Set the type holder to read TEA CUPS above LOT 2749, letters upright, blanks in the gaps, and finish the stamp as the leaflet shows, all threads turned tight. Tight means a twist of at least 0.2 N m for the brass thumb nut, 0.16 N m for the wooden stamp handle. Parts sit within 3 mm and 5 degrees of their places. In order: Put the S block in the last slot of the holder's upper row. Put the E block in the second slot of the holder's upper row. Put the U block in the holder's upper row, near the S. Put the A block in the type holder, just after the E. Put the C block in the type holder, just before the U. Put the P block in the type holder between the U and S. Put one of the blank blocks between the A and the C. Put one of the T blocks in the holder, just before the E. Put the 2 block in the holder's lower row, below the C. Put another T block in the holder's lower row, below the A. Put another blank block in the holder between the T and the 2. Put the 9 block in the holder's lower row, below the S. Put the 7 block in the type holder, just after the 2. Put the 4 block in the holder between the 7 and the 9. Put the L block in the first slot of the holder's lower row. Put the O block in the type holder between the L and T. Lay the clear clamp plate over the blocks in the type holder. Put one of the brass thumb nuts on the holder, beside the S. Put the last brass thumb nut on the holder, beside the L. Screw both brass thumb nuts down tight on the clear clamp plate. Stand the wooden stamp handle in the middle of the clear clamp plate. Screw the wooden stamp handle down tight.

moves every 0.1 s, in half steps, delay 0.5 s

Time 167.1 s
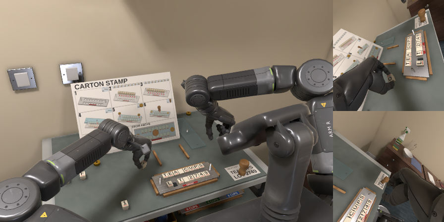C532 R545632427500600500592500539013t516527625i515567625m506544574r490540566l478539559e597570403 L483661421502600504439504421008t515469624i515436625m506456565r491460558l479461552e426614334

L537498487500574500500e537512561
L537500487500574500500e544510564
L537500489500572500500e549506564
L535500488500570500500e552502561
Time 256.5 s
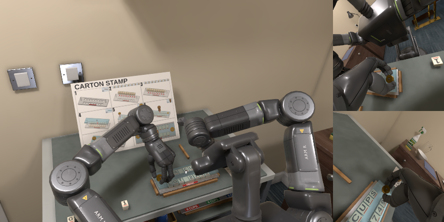C532 R546669430501600501585499553028t515525624i524569626m506566624r490542558l478541553e599601416 L497668411501600498427502568025t520474624i525435625m507431626r489457556l478458551e439634369

Rr500500502l501500501 Ll500500502
Rr500501501l501500501 Lr500500502
Rr500501501 Lr500500502
Rl500499501 Lr500500502l501500501
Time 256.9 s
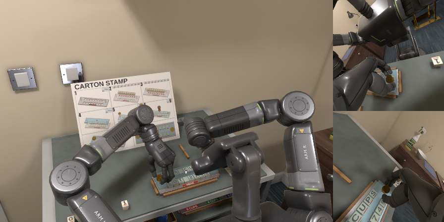C532 R546669429501600501585499553029t515524624i524568626m506569625r490540562l478540557e598600416 L497668411501600499427502568027t517474624i524432625m507431625r490459561l478460556e439633369

Lr500500502
Rl500499501 L503496499
Lr500500501
L504496497
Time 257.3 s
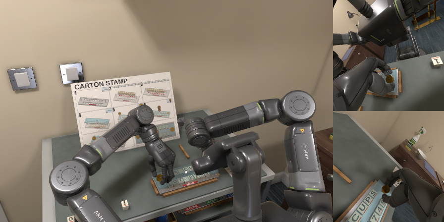C532 R546669429501600501585499553028t515525624i524568626m506568626r490540565l479540558e598599415 L497668411501600498427502568027t515474624i524432626m507432626r490459563l478461558e439633369

hold
L501498498
hold
R503492499t500497501i500503500m500503500 L501496498t500503500i500497500m500497500
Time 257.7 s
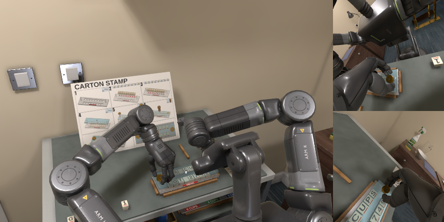C532 R546669429501600501585499553028t515525624i524568626m506568626r490540566l478539559e598599415 L498668411501600499427502568027t515474624i524432626m507432626r490459565l479461559e439633369

R503482499 L501488498
R504470497500494500500 L503474499
R508460497500478500500t500499500 L503458499
R516460499500460500500 L502448496
R522470500500444500500 L502444496
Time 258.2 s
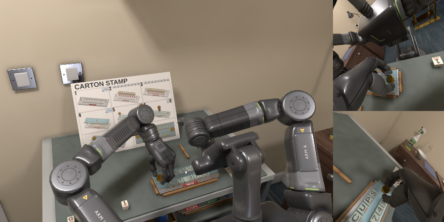C532 R546668430501600501585499553029t515525624i524568626m506569626r490540566l478539560e599599415 L498668411501600498427502568028t515475624i524432626m507431626r490459565l479461559e439633369

R527482500500434500500e577510497 L503454499e514476503
R527488500500428500500 L503468499
R528490498502426501500 L501482498
R528492498502428501500e592558520 L501490498
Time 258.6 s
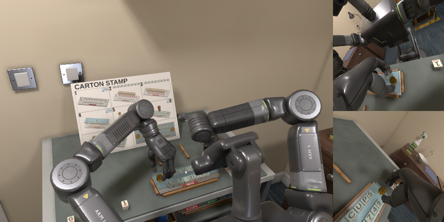C532 R547661429501600501575499566034t515522625i524571626m506571626r490540566l478539560e604598414 L498660411502600499427502568033t515477624i524429626m507429626r490459565l479461559e441630370

R528494498500428500500e591572522
R527496500500428500500e589584519
R525496499500428500500e585582508
R527496500500428500500
